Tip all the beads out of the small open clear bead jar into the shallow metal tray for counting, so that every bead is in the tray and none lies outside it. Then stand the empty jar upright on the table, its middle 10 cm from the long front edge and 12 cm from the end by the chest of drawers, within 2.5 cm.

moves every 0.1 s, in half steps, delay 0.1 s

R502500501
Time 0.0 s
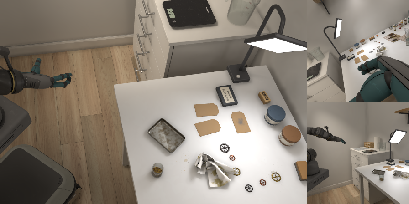C557 R444693403524542587591522464081t513490603i518589604m503590605e338665405

R517506492498502506500
R541512478496506513500
R573526460495514524500
R601542443493520531500
R619560431491528533500
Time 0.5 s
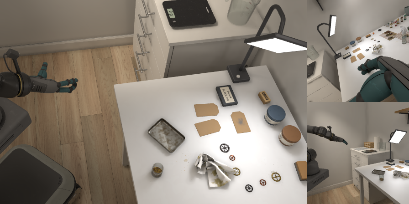C557 R451696399524545586587528460081t513490603i518589604m503590605e344661403

R627572423487534532500
R627582423484540529500
R625586425483542524500
R622592426480544519500
R619596429480546513500
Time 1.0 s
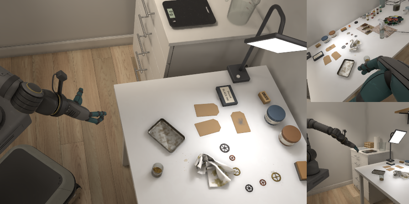C557 R475711383532558575568540439081t513490603i518589604m503590605e370652394

R617602431477548508500
R614606434475550501500
R611612438473550492500
R607616443471548484500
R603620450472544474500
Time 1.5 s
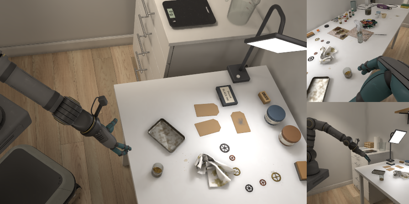C557 R498732368550570551542532415081t513490603i518589604m503590605e394654386

R597622457470540465500
R585618463471532455500e641600575
R568608471475522447500e624608555
R547590482483512450500
R529570492490504456500
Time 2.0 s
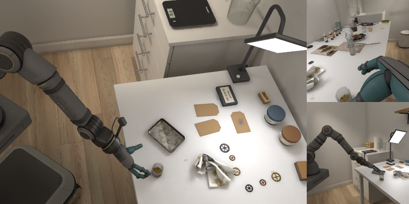C557 R517756359576560525526507404081t513490603i518589604m503590605e422669395

R515546498496500470500
R506524500499500481500
R502510501500500492500
R500502500
hold
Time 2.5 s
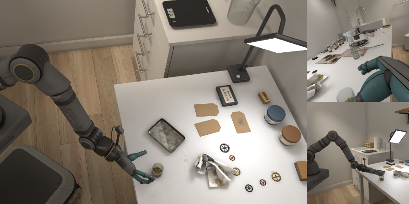C557 R520763358585547523526500403081t513490603i518589604m503590605e431680396

hold
R504516501t500503501i500497501m500497500
R510532501500502500500t500505501i500495501m500495500
R518550503m500495500
R526556505500504500500t500505500i500495500m500495500
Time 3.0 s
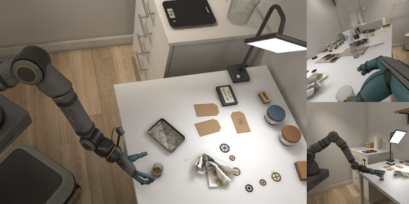C557 R521766358585547523525500403080t513493604i518585605m503586605e433682396

R533552507t500506500i500495500m500495500
R539544509i500495500m500495500
R537532510t500506500i500495500m500495500
R531522509t500506500i500495500m500495500
R519510505t500506500i500495500m500495500
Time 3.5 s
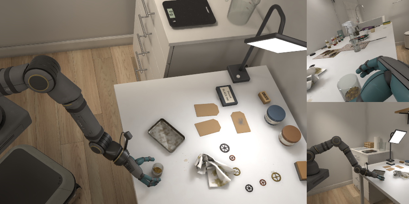C557 R527775359586547521524500403065t513501604i518578605m504579605e438692397

Rt500506500i500495500m500495500
R504500501t500505500i500495500m500495500
Rt500505500i500495500m500495500
Rt500505500i500495500m500495500
Rt500505500i500495500m500495500
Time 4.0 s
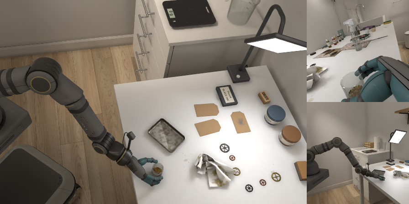C557 R529776360586547521524500403050t513508604i518570605m504572605e439695397

Rt500504500i500495500m500495500
Rt500504500i500495500m500495500
Rt500504500i500495500m500495500
Rt500504500i500495500m500495500
Rt500504500i500495500m500495500
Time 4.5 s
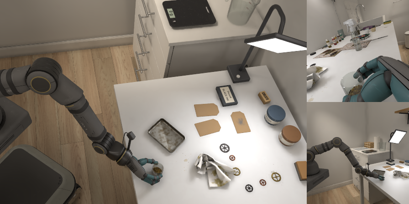C557 R529776360586547521524500403037t513514604i518563605m504565605e439695397

Rt500499500i500499500m500499500
Rt500506499i500497499m500499499
Rt501513498i500493499m500497499
Rt501518497i500490498m500495499
Rt501516497m500495499
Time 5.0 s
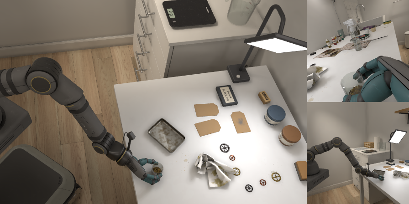C557 R529776360586547521524500403034t513516604i518561605m504563605e439695397

Rt501516496i499489497m500493498
hold
R501486504498500501500
R504466509495496503500t501516497m500493499
R509446519484490506500
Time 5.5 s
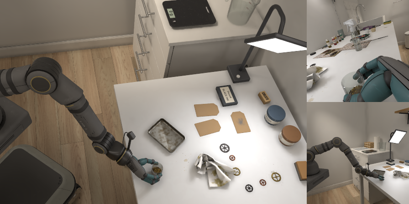C557 R529775360586547521524500403033t513516604i517560605m503563605e439695397

R514438531470478512500
R520446541456470517500
R524456548448464521500
R526470555446460522500
R528478558446460522500
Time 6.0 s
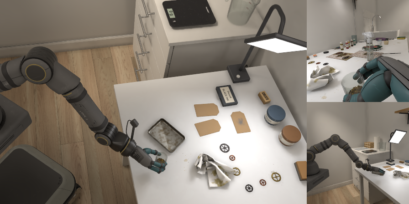C557 R532766366577561522541481411033t513516604i517560605m503562605e436689402

R527488559446460522500
R528496562446460522500
R528504564444460522500
R529510566444460522500
R527514566449464519500
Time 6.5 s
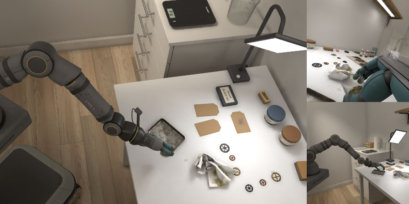C557 R538765378560579515567460437033t513516604i517560605m503562605e435690408

R525518559458470517500
R521518545470478512500
hold
R505506512
hold
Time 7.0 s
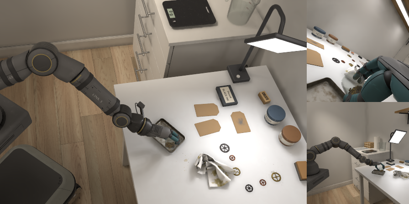C557 R542768387550587504580455461033t513516604i517560605m503562605e435695413

hold
hold
hold
hold
R499500502491496502500
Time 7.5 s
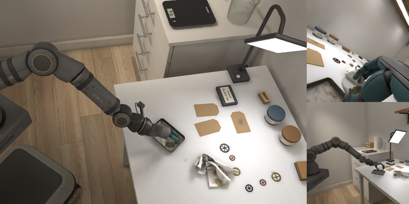C557 R542768387550587504580455461033t513516604i517560605m503562605e435696413

R501500502482492503500t500517496i500490498
R503502505471486506500
R504504507464484509500
R504506507460480510500
R504506509458480509500
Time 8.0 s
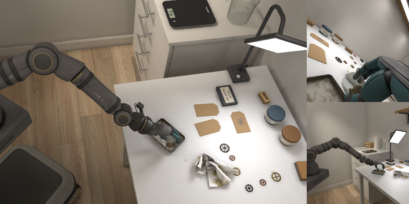C557 R542769388547588494585453474033t512516604i517560605m503563605e435697415

R504506507456478509500
R504508509456480510500
R503508511456480510500
R501508511456480509500
R503506511458480509500
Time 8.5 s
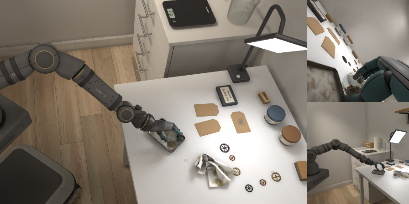C557 R543771389543587474590456500033t512516604i517560605m503563605e434701419

R501506511462482508500
R502504509464484509500
R502502509467484507500
R502500509467484507500
R501500511469484506500
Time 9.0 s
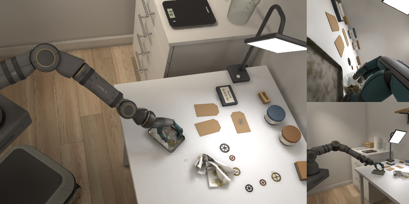C557 R543771390542580458591464522033t512516604i517560605m503563605e434705423

R500500508469484506500
R500500508469484508500
R500500508467486507500
R500498508467486507500
R500498508467484505500
